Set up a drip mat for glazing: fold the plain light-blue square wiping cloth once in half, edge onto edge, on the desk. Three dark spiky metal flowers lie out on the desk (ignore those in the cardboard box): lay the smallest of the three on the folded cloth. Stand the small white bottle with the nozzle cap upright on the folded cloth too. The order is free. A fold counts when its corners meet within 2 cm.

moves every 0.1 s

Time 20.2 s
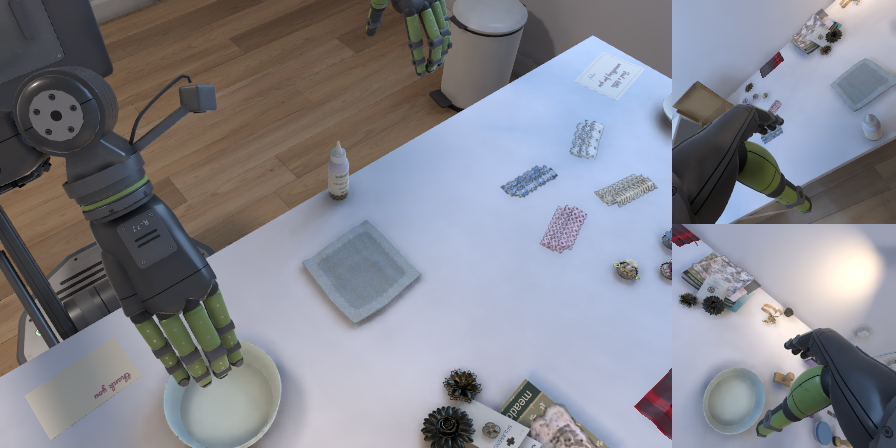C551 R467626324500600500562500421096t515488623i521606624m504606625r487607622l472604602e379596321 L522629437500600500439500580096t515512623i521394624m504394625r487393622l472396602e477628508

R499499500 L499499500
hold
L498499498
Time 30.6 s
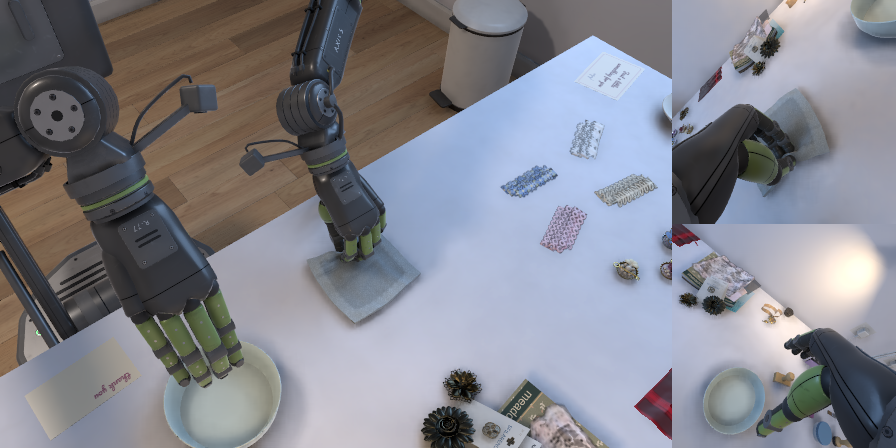C551 R467627324500600500562500421096t515488623i521606624m504606625r487607622l472604602e379596321 L503679382500600500441500581002t516462624i521445624m504445624r488448622l472446609e501610475

Li499507498
Lr500501500
hold
L499502501t501485494i500508497m500502499
L500500501501499500500l500501500
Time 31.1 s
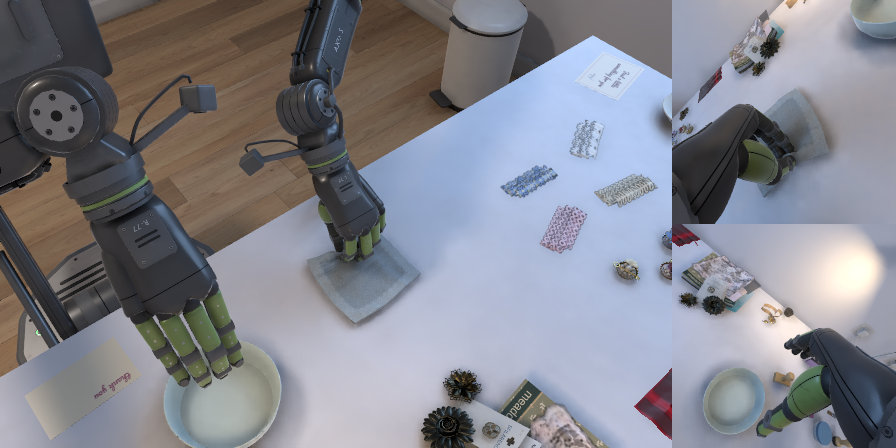C551 R467627324500600500562500421096t515488623i521606624m504606625r487607622l472604602e379596321 L503679382500600500441500581001t515462624i520446625m504445624r488449622l472446609e501610475

L500495500502499501500
L502489497505498503500
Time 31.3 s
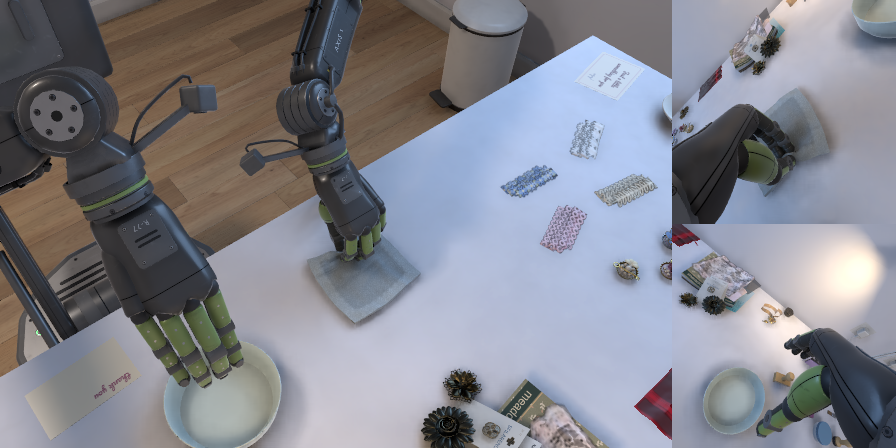C551 R467627324500600500562500421096t515488623i521606624m504606625r487607622l472604602e379596321 L503679382499600501441499580001t515461623i521445625m504445623r488449622l472447609e501610474

L505481493509498505500m500502500
L507479489512498506500
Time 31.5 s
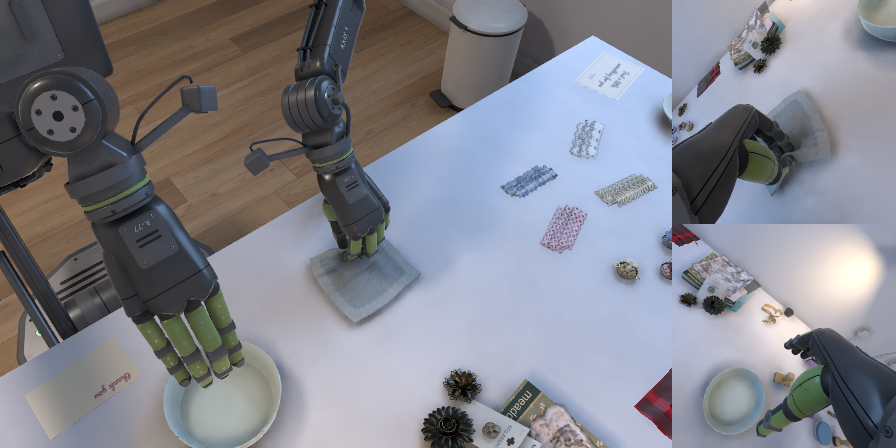C551 R467627324500600500562500421096t515488623i521606624m504606625r487607622l472604602e379596321 L504675381496600507439492579001t515461623i521445625m504445624r488449622l472447609e502609471

L509482485514498506500
L511489483515499506500t502485495
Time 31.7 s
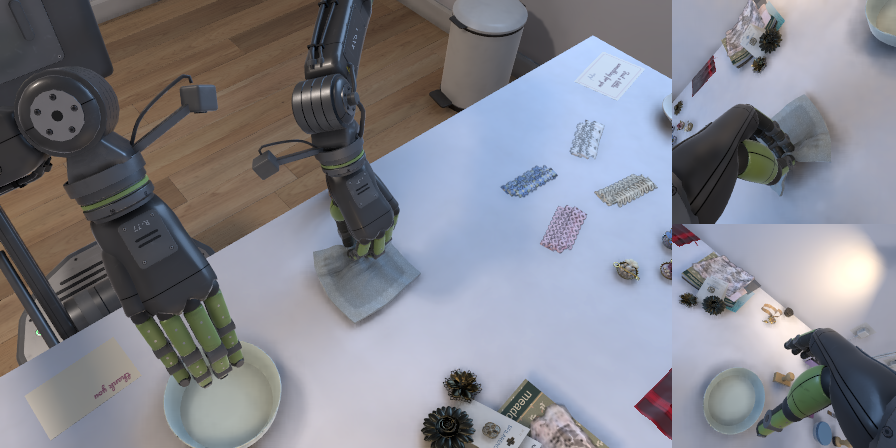C551 R467627324500600500562500421096t515488623i521606624m504606625r487607622l472604602e379596321 L506672378491598517439481577000t515461623i521445625m504446624r488449622l472447609e503608464

L512497482514500507500
L513504481514500507500m500502499r500501500
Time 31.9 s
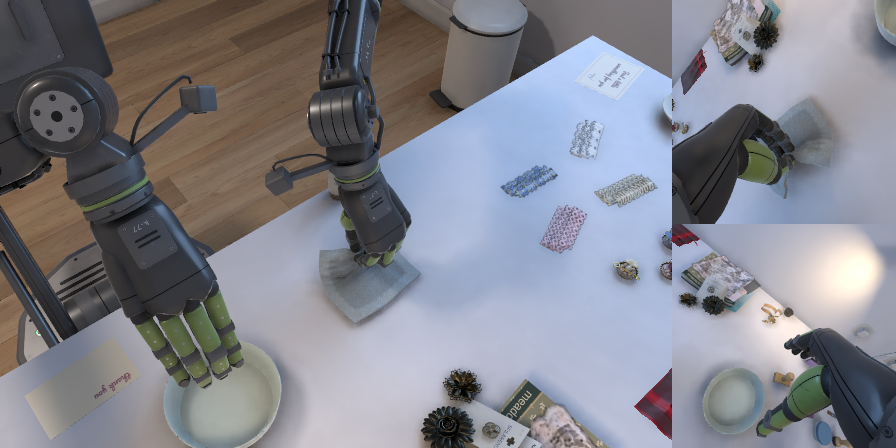C551 R467627324500600500562500421096t515488623i521606624m504606625r487607622l472604602e379595321 L509671375485595528440469574000t515460624i521445625m504446624r488449622l472447609e504607455

L513509481513500507500i499509497m500503499
L511510484512500506500t502485494
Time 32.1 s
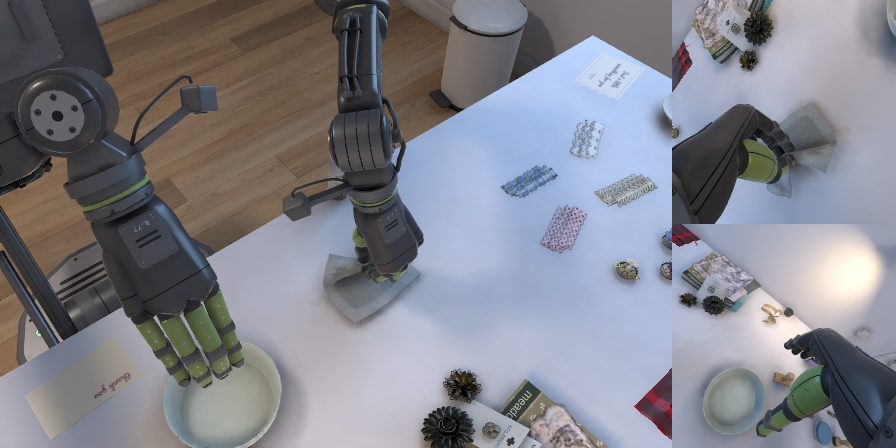C551 R467627324500600500562500421096t515488623i521606624m504606625r487607622l472604602e379595321 L511672372481592535442461571000t515460624i521445625m504446624r488449622l472447609e503608445

L508508489509500504500l501501500
L505504493505500502500
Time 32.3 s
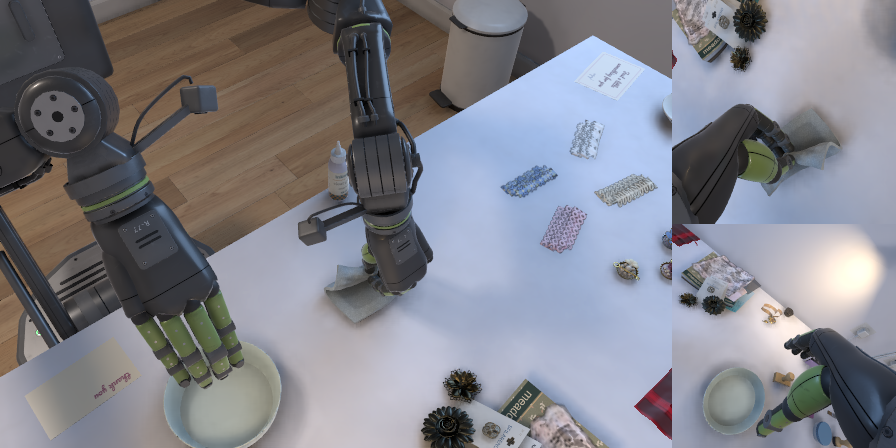C551 R467627324500600500562500421096t515488623i521606624m504606625r487607622l472604602e379595321 L514675368477587544444451567000t515460624i521445625m504446624r488450622l472447609e501609438

hold
hold
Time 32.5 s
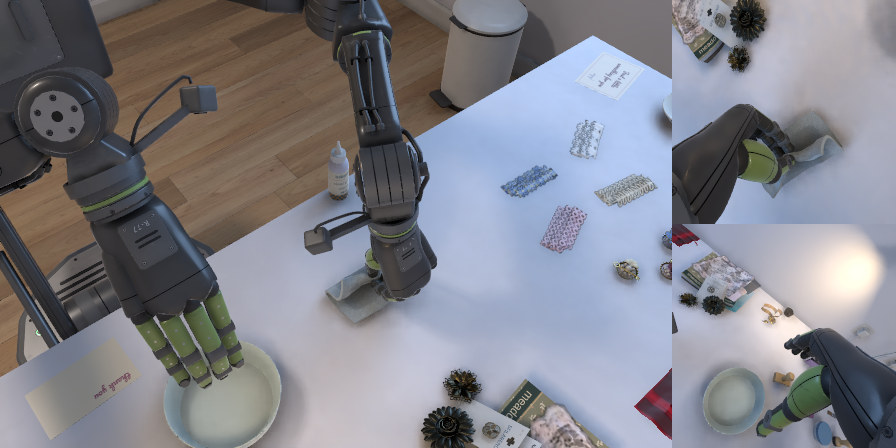C551 R467627324500600500562500421096t515488623i521606624m504606625r487607622l472604602e379595321 L514675367476586545445449566000t515460624i521445625m504446624r488450622l473448609e501609436

hold
hold
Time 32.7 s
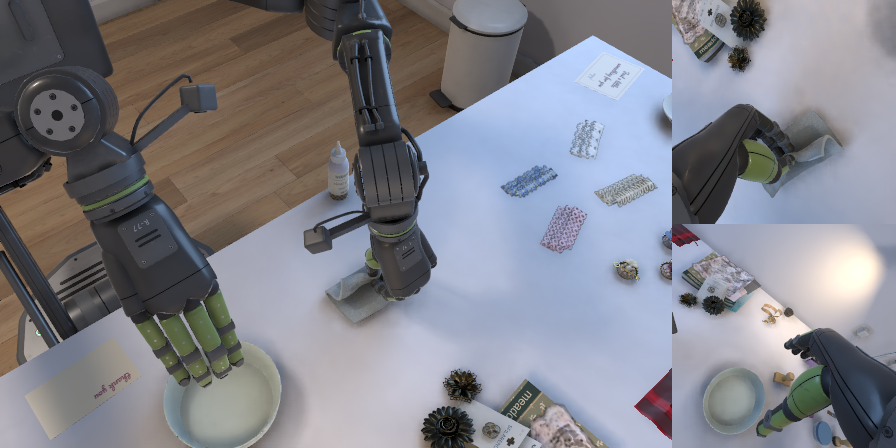C551 R467626324500600500562500421096t515488623i521606624m504606625r487607622l472604602e379595321 L514675368476586545445450566000t515460624i521445625m504446624r488450622l473448609e501609436

hold
hold
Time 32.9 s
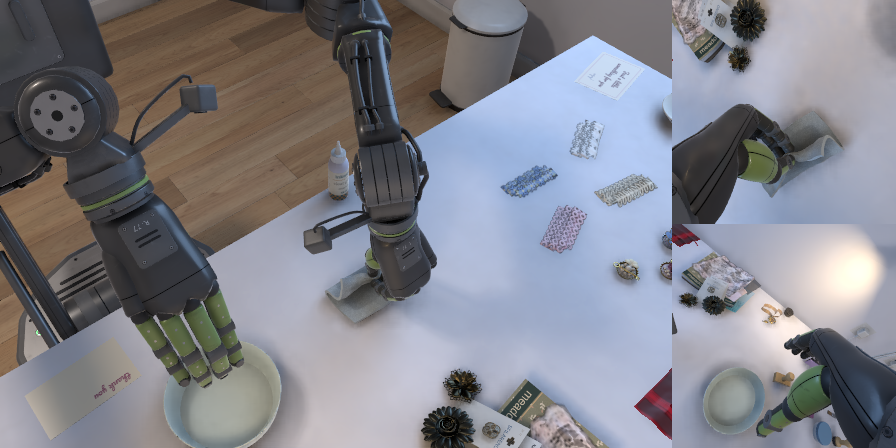C551 R467627324500600500562500421096t515488623i521606624m504606625r487607622l472604602e379595321 L514675368476586545445450566000t515460624i521445625m504446624r488450622l473448609e501609436

L500499499
L501500497
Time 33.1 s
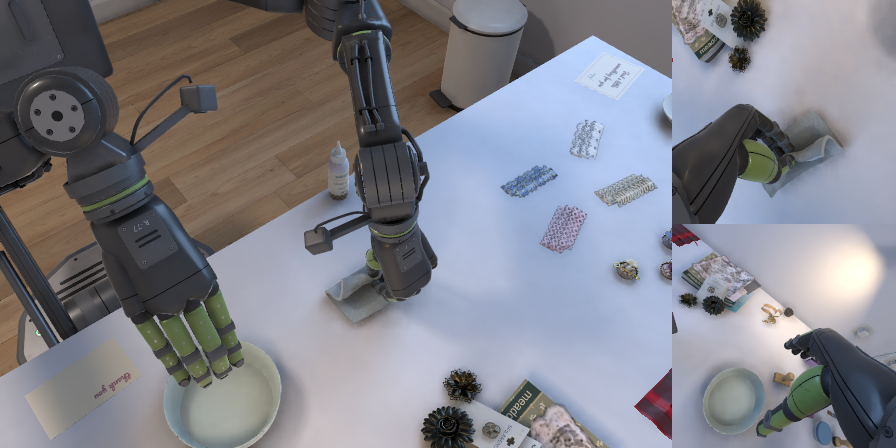C551 R467627324500600500562500421096t515488623i521606624m504606625r487607622l472604602e379595321 L515676367476586545445450566000t515460624i521445625m504446624r488450622l473448609e501609436

L502500496
L502499496
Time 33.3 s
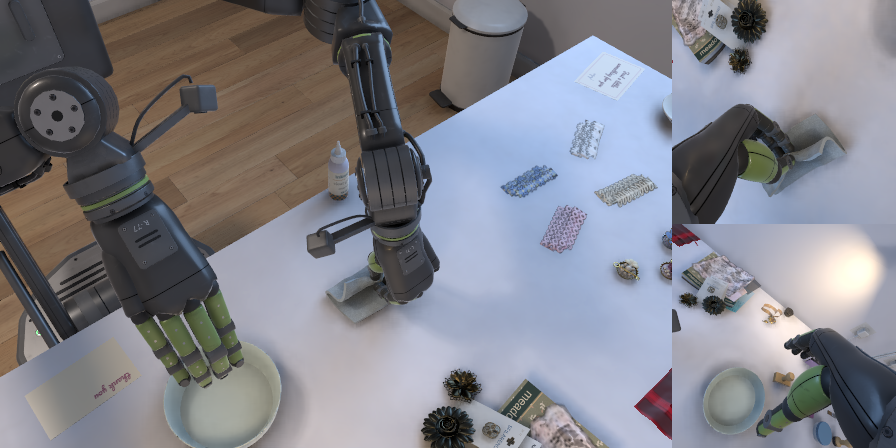C551 R467627324500600500562500421096t515488623i521606624m504606625r487607622l472604602e379595321 L515676367476586545445450566000t515460624i521445625m504446624r488450622l473448609e500610435

L501499498
hold
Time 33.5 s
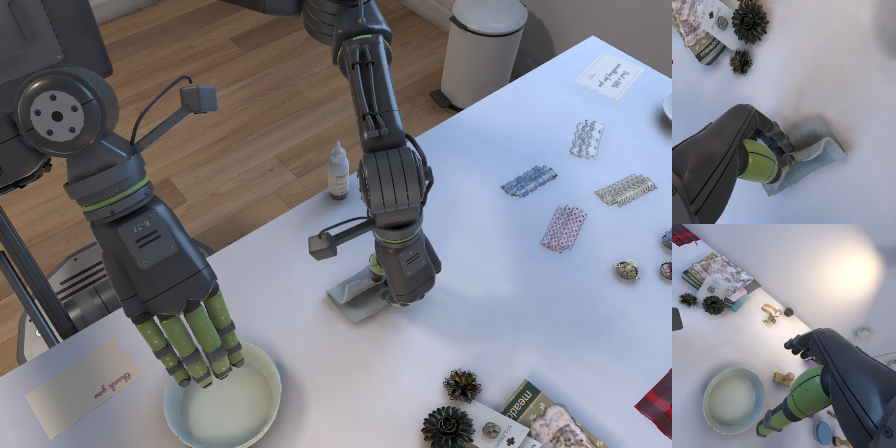C551 R467627324500600500562500421096t515488623i521606624m504606625r487607622l472604602e379595321 L516676366476586545445450566000t515460624i521445625m504446624r488450622l473448609e500610434

Lt502491497i500505498m500499500r500497500l499496500
L499498500t501502500i500497500m500494501r500492500l500495500
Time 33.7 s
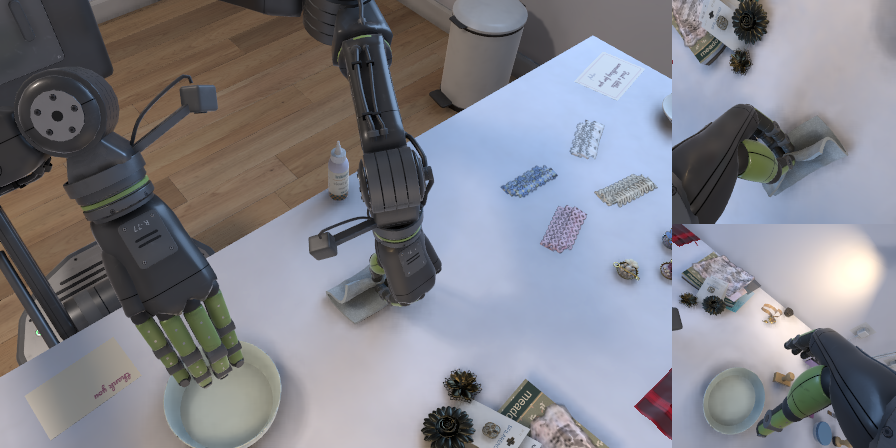C551 R467627324500600500562500421096t515488623i521606624m504606625r487607622l472604602e379595321 L516676366476586545445450566000t515460624i521445625m504446624r488449622l473448609e500610434

Lt500509501i500491500m500490501r500487500l500486500
Lt500511501i500491500m500491501r500492499l500489500
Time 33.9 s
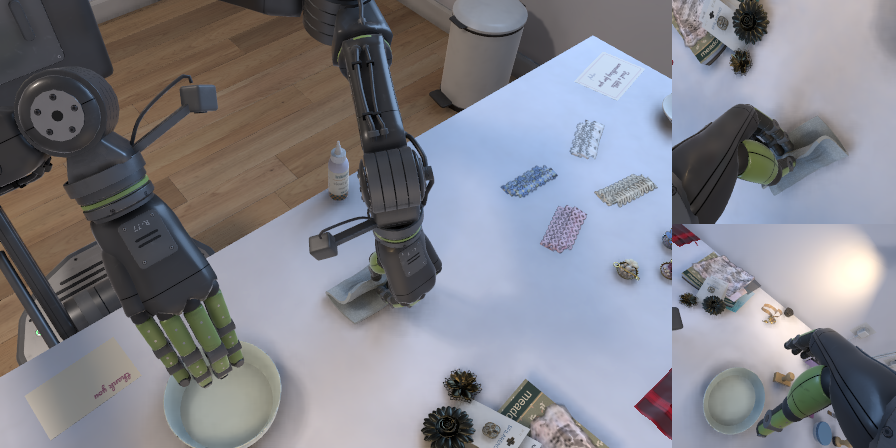C551 R467627324500600500562500421096t515488623i521606624m504606625r487607622l472604602e379595321 L516676366476586545445450566011t515465624i521440625m504439625r488440622l472439609e500610434

Lm500495500r500493500l500491500
Lt500504500
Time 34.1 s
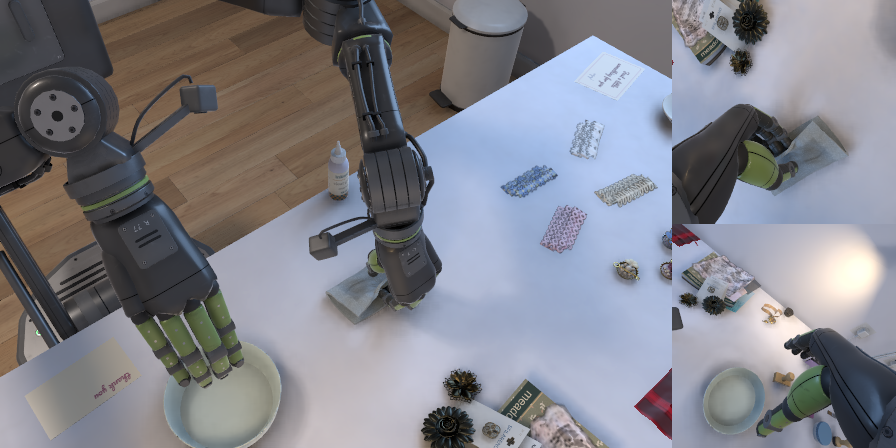C551 R467627324500600500562500421096t515488623i521606624m504606625r487607622l472604602e379595321 L516676366476586545445450566020t515470625i521436625m504436625r488437621l472434609e500610434

hold
Lt500502500i500498500m500498500r500497500l500498500
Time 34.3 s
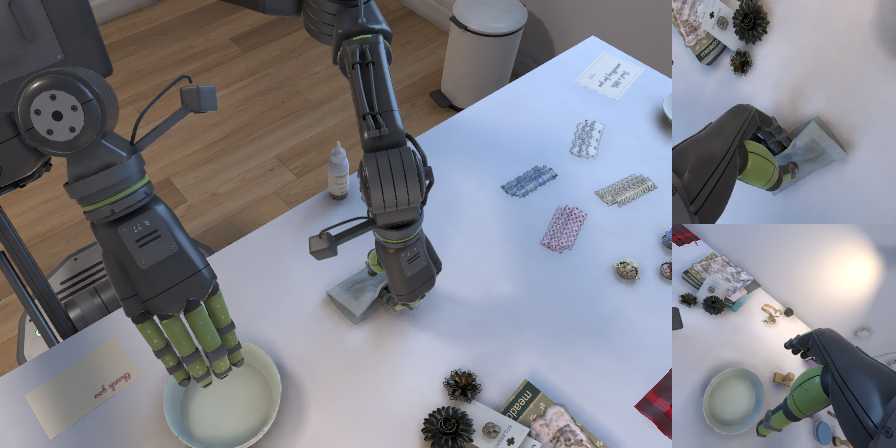C551 R467627324500600500562500421096t515488623i521606624m504606625r487607622l472604602e379595321 L516676366476586545445450566020t515471624i521435625m504436625r488436622l472433609e500610434

L501496497l500498500
L505494493500499499500t500503500i500497500m500497500r500496500l500497500
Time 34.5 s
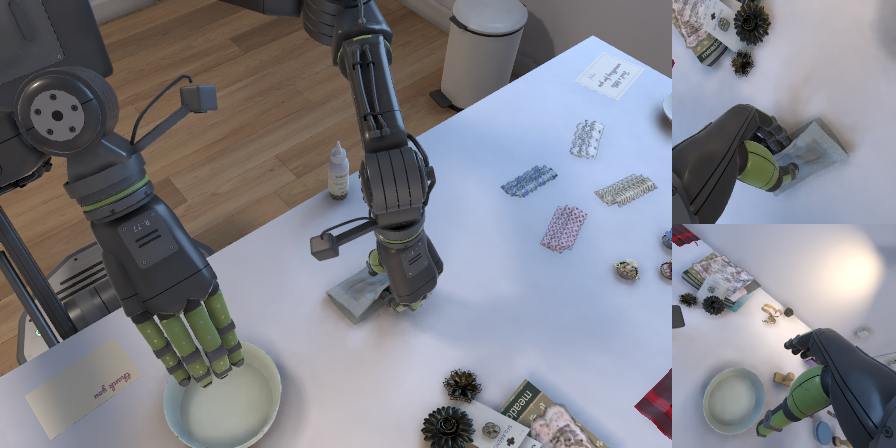C551 R467627324500600500562500421096t515488623i521606624m504606625r487607622l472604602e379595321 L516675365476586545444450566023t515472624i521434625m504434625r488434621l472432609e500610434

L508489489498498499500e498493487
L509486488496496498500t500503500i500497500m500497500r500497500l500497500
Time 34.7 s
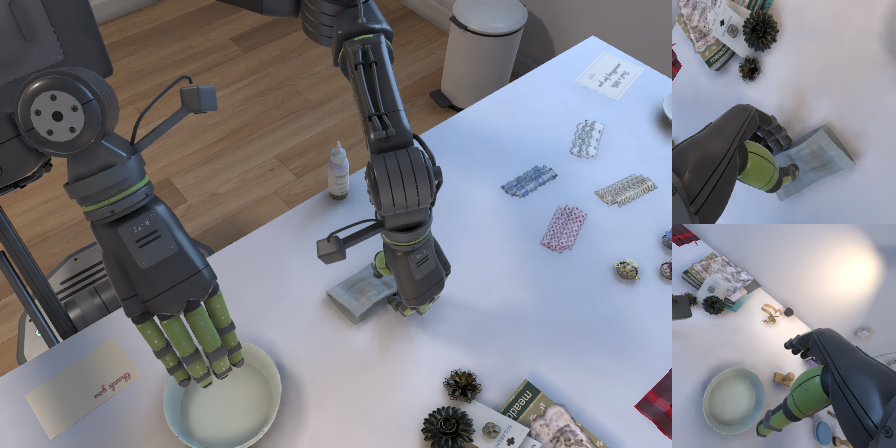C551 R467627324500600500562500421096t515488623i521606624m504606625r487607622l472604602e379596321 L519673362476587543443452566026t515474624i521432625m504433625r488432622l472430609e500608431

L508484489494493496500r500498500
L506484493491490495500t500503500i500497500m500497500r500497500l500496500
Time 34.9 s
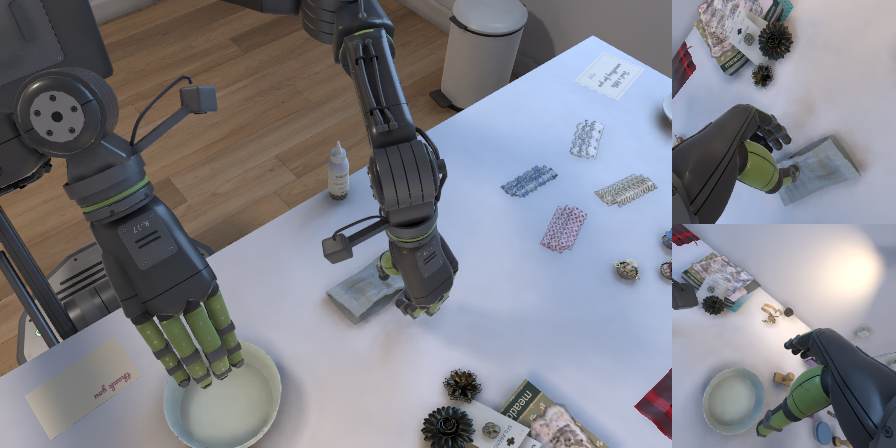C551 R467627324500600500562500421096t515488623i521606624m504606625r487607622l472604602e379596321 L520670360476590537437457565029t515475624i521431625m504431625r488430622l472429609e500607431

L505483494490489494500
L504483495490489494500t500504500i500497500m500497500r500497500l500497500
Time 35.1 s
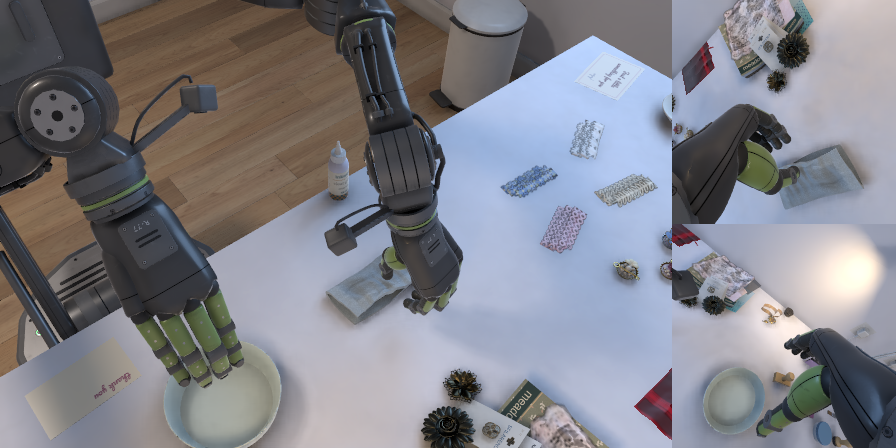C551 R467626324500600500562500421096t515488623i521606624m504606625r487607622l472604602e379596321 L522667358478593528430464562032t515477624i521429625m504429625r488428622l472426609e501606434

L503485495490489495500l500498500
L503487496492491496500t500504500i500497500m500497500r500497500l500497500
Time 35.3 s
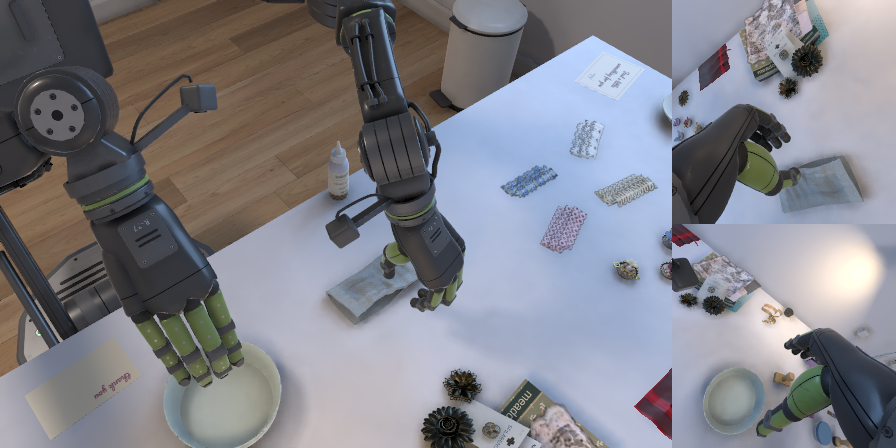C551 R467626324500600500562500421096t515488623i521606624m504606625r487607622l472604602e379596321 L523664357479596520424471559036t515479624i521428625m504428625r488427622l472425609e501605437

L501490496494494497500
L500493498496496498500
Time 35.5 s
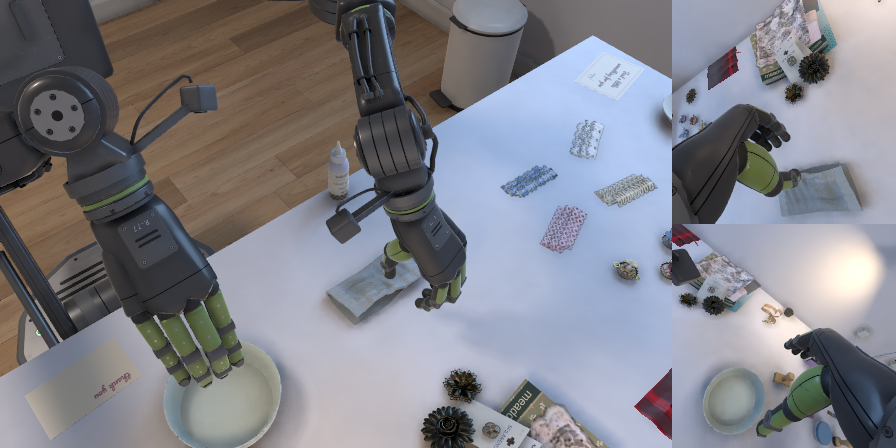C551 R467627324500600500562500421096t515488623i521606624m504606625r487607622l472604602e379596321 L523662356480597515421475557039t514481624i521426625m504426625r488425622l472423609e502604438

hold
hold
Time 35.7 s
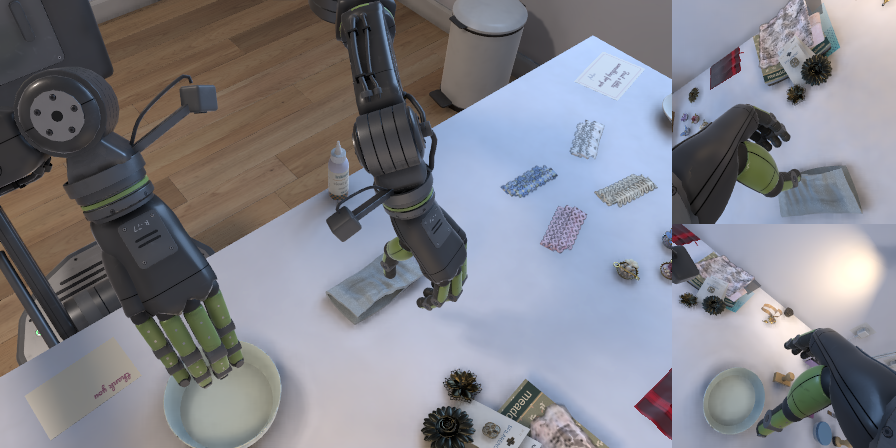C551 R467627324500600500562500421096t515488623i521606624m504606625r487607622l472604602e379596321 L523662356480597514421476556040t514481624i521426625m504426625r488425622l472423609e502604439

hold
Li500498500
Lt501507501i499491502m500508497r500506498l500501500
Lt500518501i496480501m501522480r501519487l503515496
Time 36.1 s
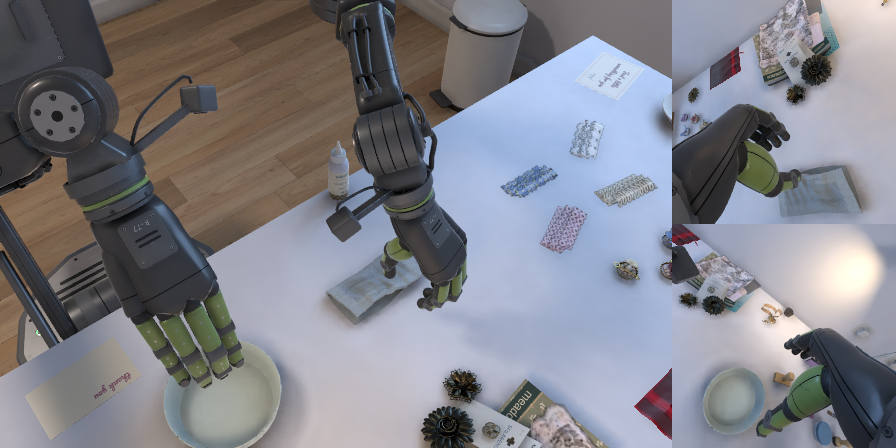C551 R467627324500600500562500421096t515488623i521606624m504606625r487607622l472604602e379596321 L523662356480597514421476556042t515482625i521423626m504428625r488426621l472423609e502604439

Lt501526500i495474499m502529461r502534464l506534481
Lt500524498i495479497m502520456r502528455l506535463
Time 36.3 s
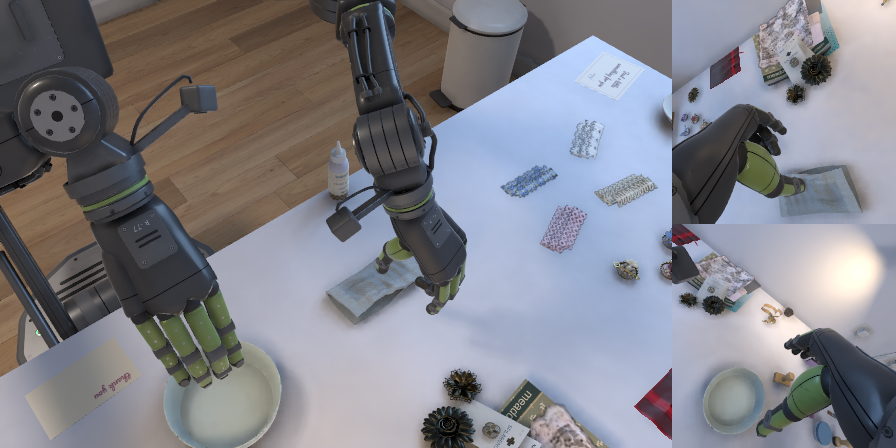C551 R467627324500600500562500421096t515488623i521606624m504606625r487607622l472604602e379596321 L523662356480597514421476556050t515492626i519411627m504443613r488439613l474433607e502604439

Lt500515497i497488497r502514464l506520459
Lm501502490r501502482l502505472
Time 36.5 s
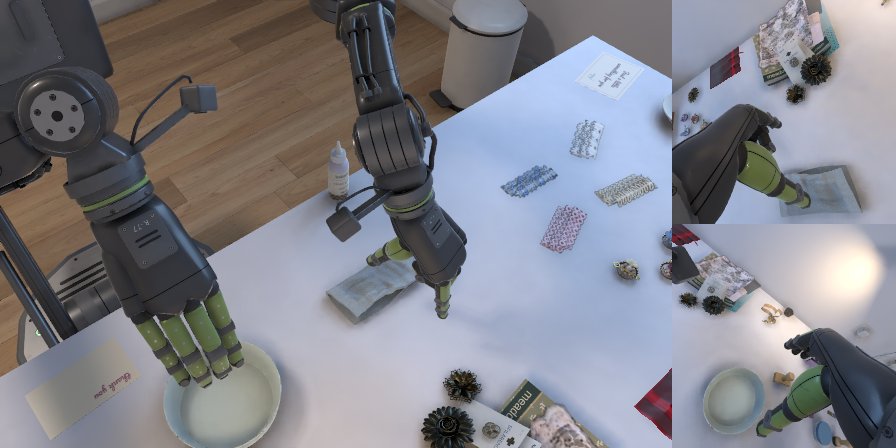C551 R467627324500600500562500421096t515488623i521606624m504606625r487607622l472604602e379596321 L523662356480597514421476556069t515510624i515396624m506456578r490461575l479461575e502604439

Lm500500496l500500486
Lt500501500m500500498r500500498
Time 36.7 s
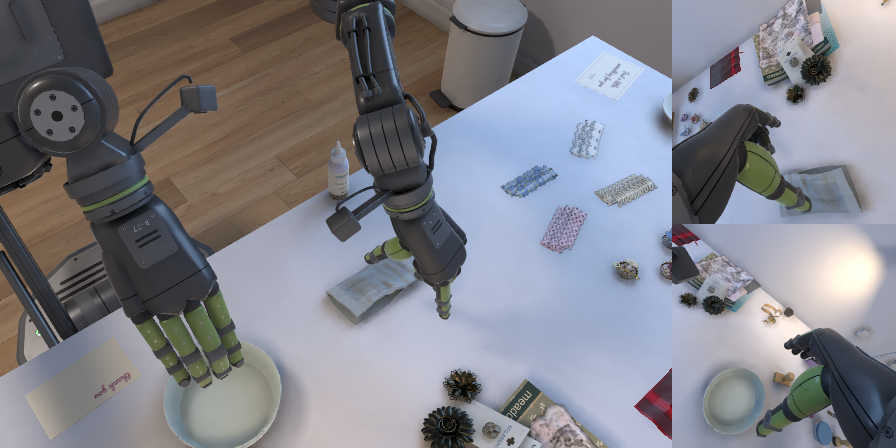C551 R467627324500600500562500421096t515488623i521606624m504606625r487607622l472604602e379596321 L523662356480597514421476556071t515512623i515394624m506457577r490461570l479461563e502604439

L500499499500499499500t500495501i500504501r500499496l500500497
L501500496499497499500
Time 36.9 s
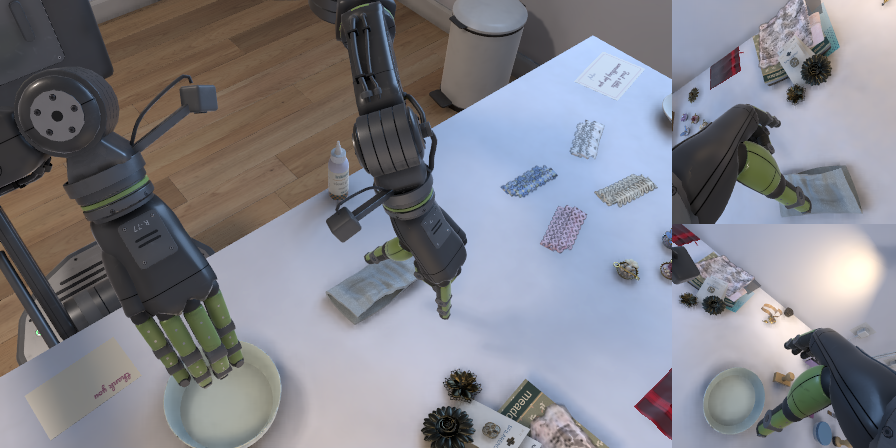C551 R467627324500600500562500421096t515488623i521606624m504606625r487607622l472604602e379596321 L524662356481597514420476556071t515512623i515395624m506456575r490460569l479461561e502604438

L504502492498494498500t500494501i500505501
L508504488496491496500t500494501i500505501
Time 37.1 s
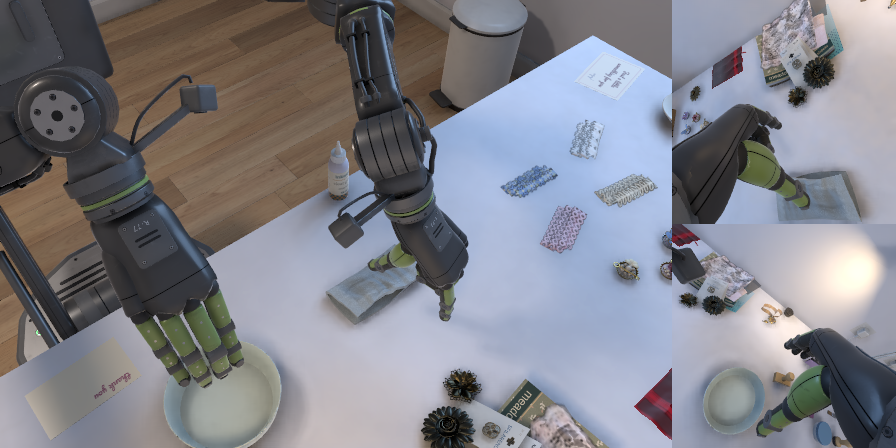C551 R467627324500600500562500421096t515488623i521606624m504606625r487607622l472604602e379596321 L524663354481597513419477554066t515508624i515398625m506456575r490460567l479461560e501605437

L510505484495488494500i500507501
L512506481494486493500i500506500
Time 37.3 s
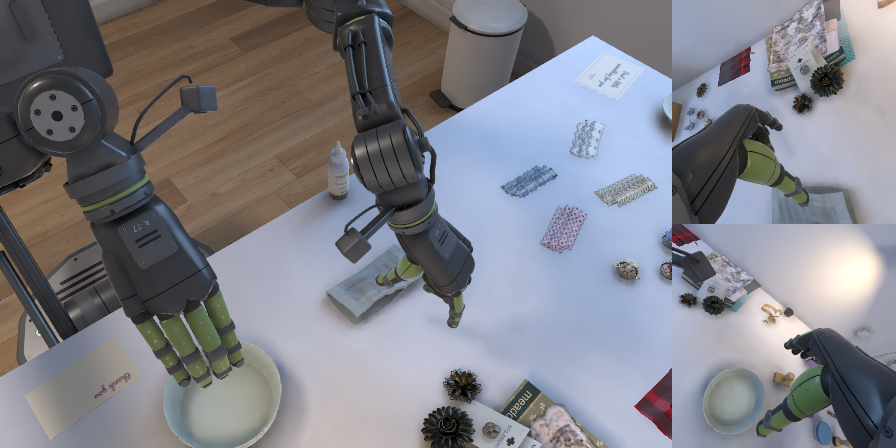C551 R467627324500600500562500421096t515488623i521606624m504606625r487607622l472604602e379596321 L527664350484598507413483546060t515504624i515403626m506456575r490460567l479461560e501606434

L512506479494485493500t500492500i500504500
L512507479494485493500i500504500
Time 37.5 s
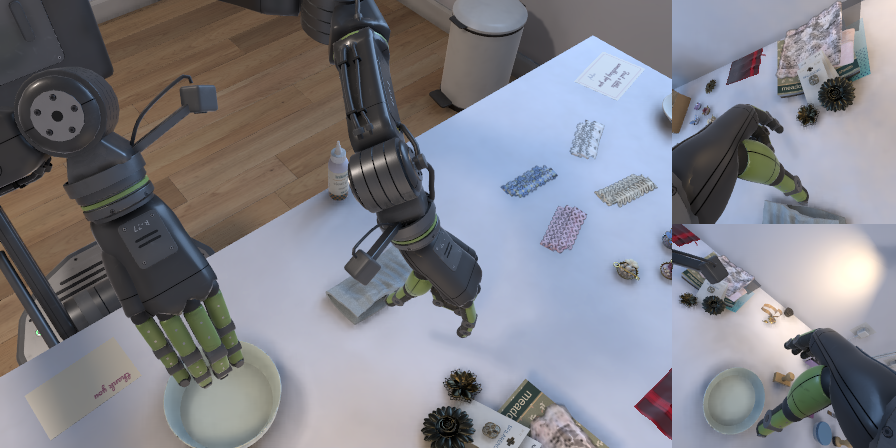C551 R467627324500600500562500421096t515488623i521606624m504606625r487607622l472604602e379596321 L530666345488599501408489537055t515502626i515407625m506456575r490460567l479461560e499607429

L512507479493485493500t500497499i500505498e489506475
L513507479493484493500t500511498i500504497e487504472
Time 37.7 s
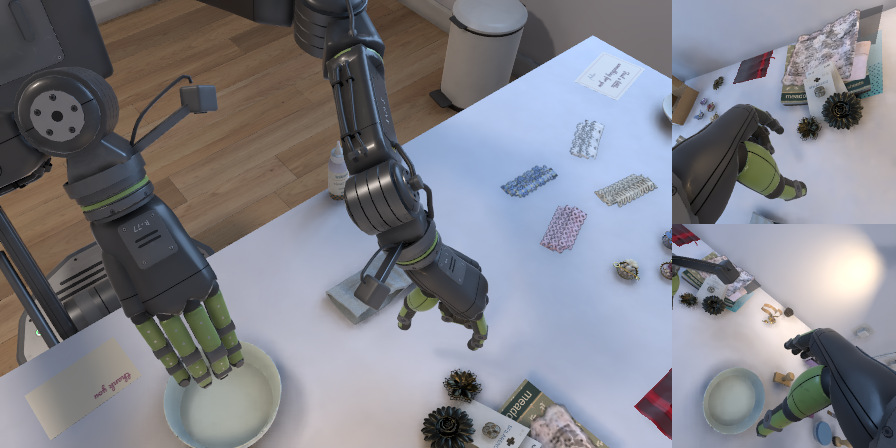C551 R467626324500600500562500421096t515488623i521606624m504606625r487607622l472604602e379595321 L533668341493600495404495526049t515497625i515410625m506456575r490460567l479461560e497609424

L512507480494485493500t500512499i500505492
L510509482494486493500i500504492
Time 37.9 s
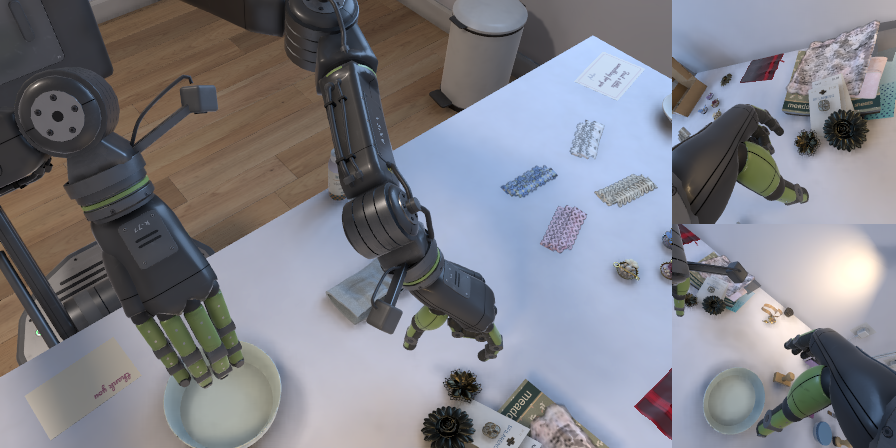C551 R467627324500600500562500421096t515488623i521606624m504606625r487607622l472604602e379596321 L537670336499600490401500515056t515506624i515413622m506456575r490460567l479461560e494610418

L508511486495488494500i500504493
L506516490496492496500i500504492
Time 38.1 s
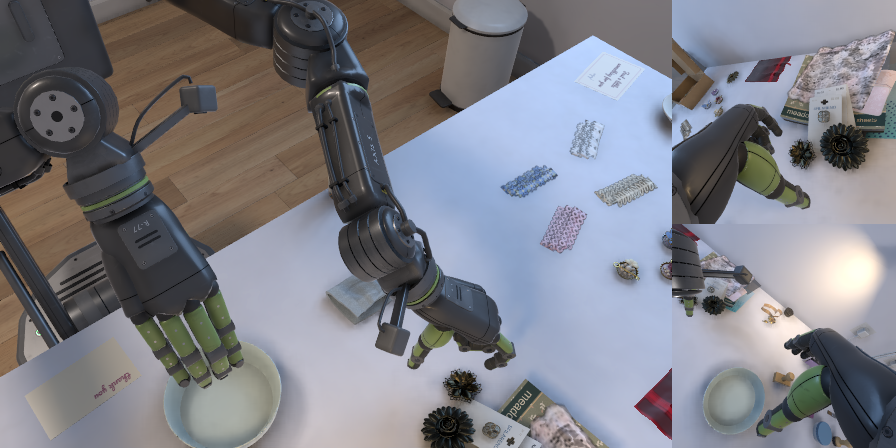C551 R467627324500600500562500421096t515488623i521606624m504606625r487607622l472604602e379595321 L539673332504599487400505505057t515508624i515416616m506456575r490460567l479461560e490612413

L503518493498496498500t500493501i500503501m500500499r500500499
L501515497t500494500i500502497
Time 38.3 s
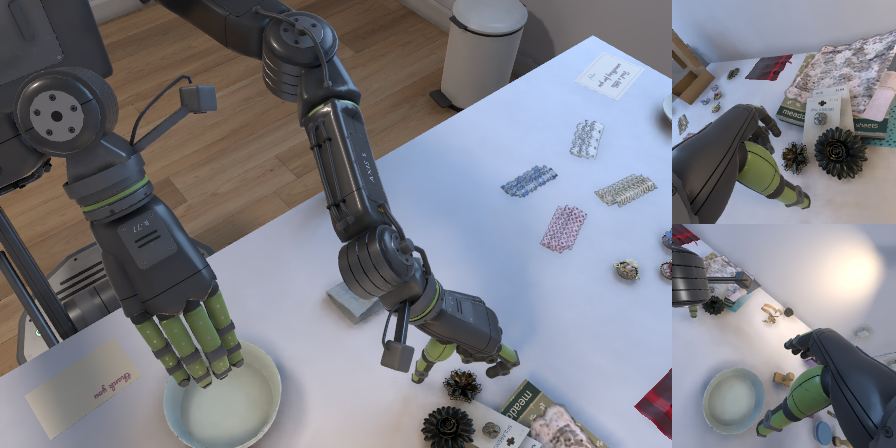C551 R467627324500600500562500421096t515488623i521606624m504606625r487607622l472604602e379595321 L540676331506599485400506502056t515508624i515419613m506456575r490460566l479461560e487615409

L499510500t500489499i500503494
Lt500490494
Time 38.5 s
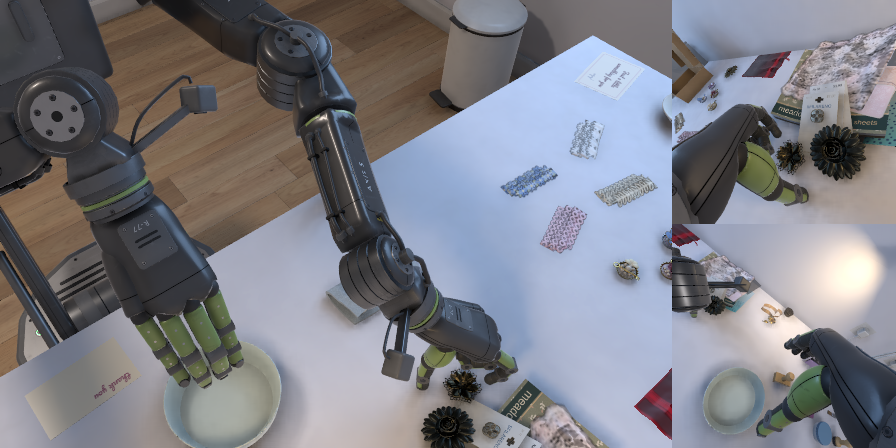C551 R467627324500600500562500421096t515488623i521606624m504606625r487607622l472604602e379595321 L540679330506599485400506502049t514503624i515421611m506456574r490460566l479461560e486616408

Lt501487490i501501496m500500501
Lt501485486
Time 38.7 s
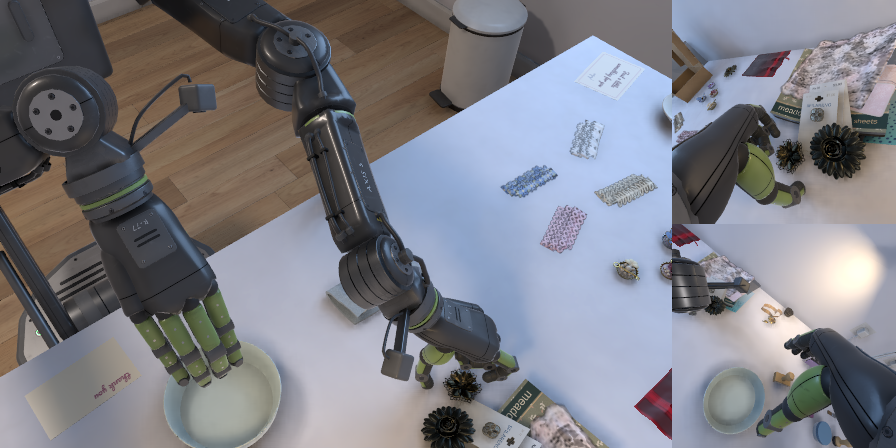C551 R467626324500600500562500421096t515488623i521606624m504606625r487607622l472604602e379595321 L540680330506599485400506502039t515493619i516422607m506456574r490460566l479461560e486616408

Lt501489497i501504499m500500499r500500499l500500499
Lt500502502i499500500m501500500r500500501l500499500
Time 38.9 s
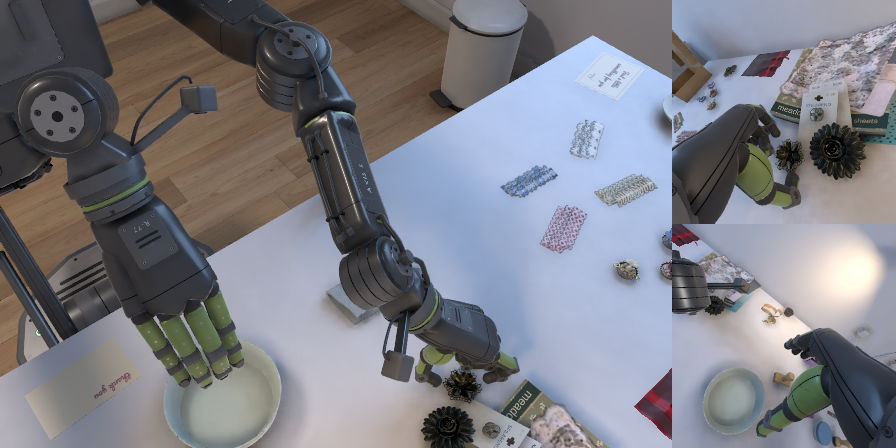C551 R467627324500600500562500421096t515488623i521606624m504606625r487607622l472604602e379595321 L540680330506599485400506502031t516485612i516422607m506456574r490460566l479461559e486616408

L499499501t500500496i499499500m501500500
L500501500t499500497i500501500m500500501r499500500
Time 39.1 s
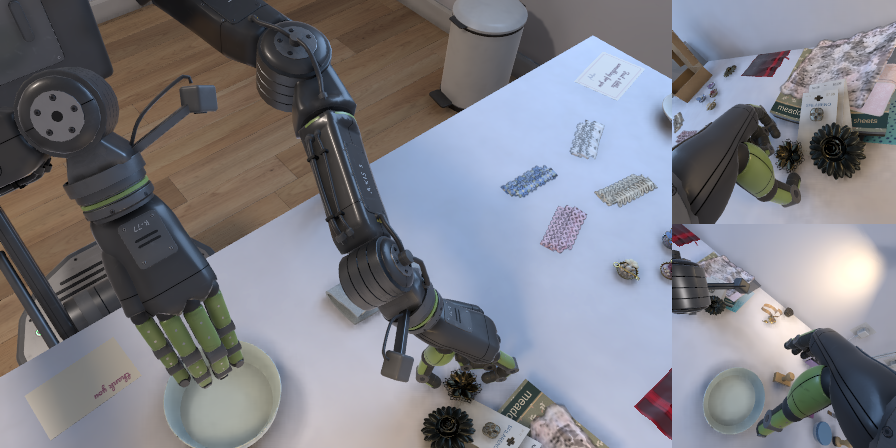C551 R467627324500600500562500421096t515488623i521606624m504606625r487607622l472604602e379595321 L541680330506599485400506502033t516487615i516422607m507456574r490460566l479461559e486616408

L500504500t499500496i500499501
L499504501t499499500i500502500m499500500r500500499l500501500
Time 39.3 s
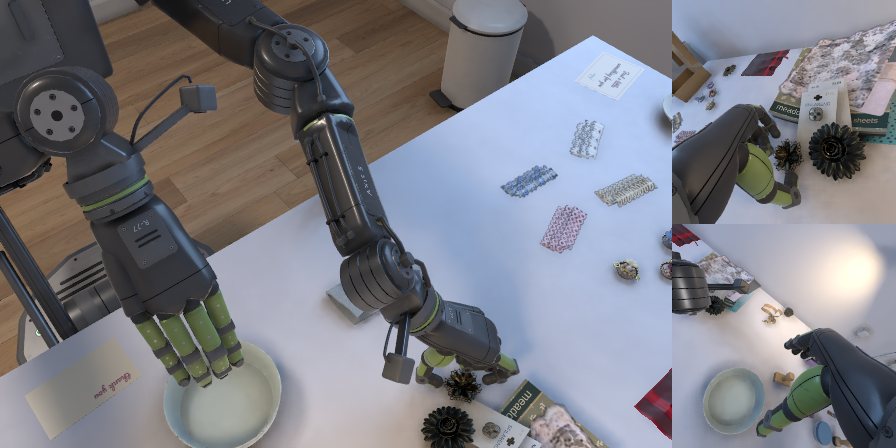C551 R467627324500600500562500421096t515488623i521606624m504606625r487607622l472604602e379595321 L541681330506599485400506502031t515486611i516423607m506456574r490460566l479460560e485617407

L498504501t501499496i500498501
L498504501i500499500
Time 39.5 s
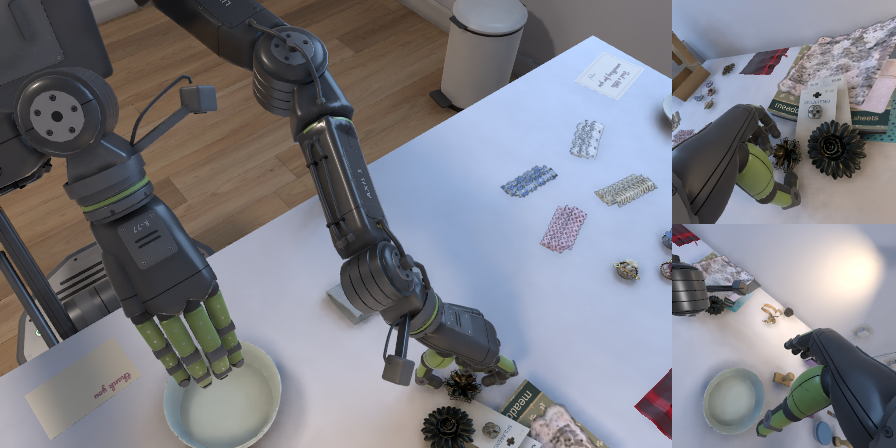C551 R467627324500600500562500421096t515488623i521606624m504606625r487607622l472604602e379595321 L541683330506599485400506502031t515485610i516423608m506456574r490460566l479461560e484618407

L499504501
L499504500
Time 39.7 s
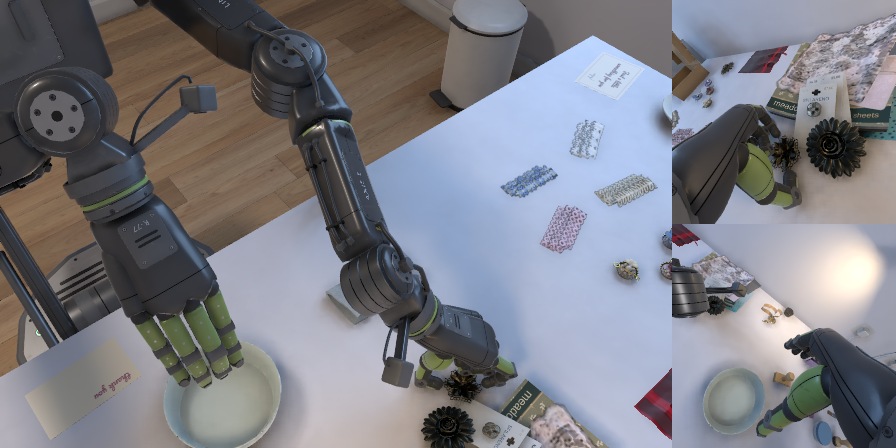C551 R467627324500600500562500421096t515488623i521606624m504606625r487607622l472604602e379595321 L541684330506599485400506502031t516485607i516422608m506456574r490460566l479461560e484618407

L498504500r500500501
L499498501
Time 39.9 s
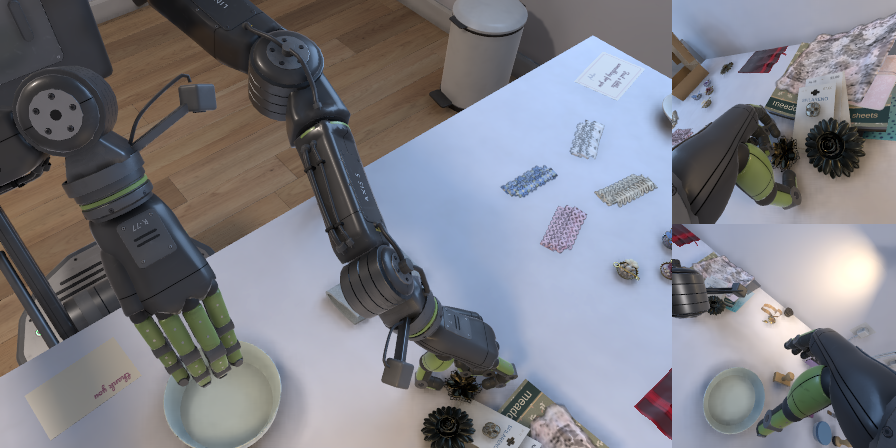C551 R467626324500600500562500421096t515488623i521606624m504606625r487607622l472604602e379595321 L541684330506599485400506502030t515484607i516422608m506456574r490460566l479461560e483619406

hold
hold
